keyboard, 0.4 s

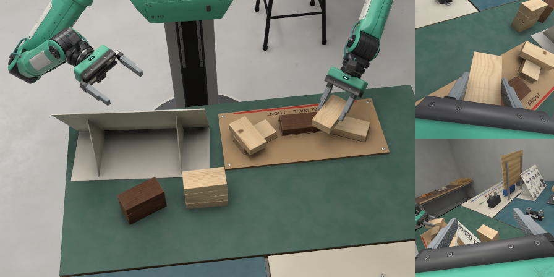R -281 1146 1076, 76 15 -63, -64 3 -77, 110. L 291 1385 1165, -45 66 -60, -80 0 60, 59. Base. Camera 1516, -4 79 61, 100 5 0

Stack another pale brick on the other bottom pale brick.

L> d77 f18 w17 q10 x11
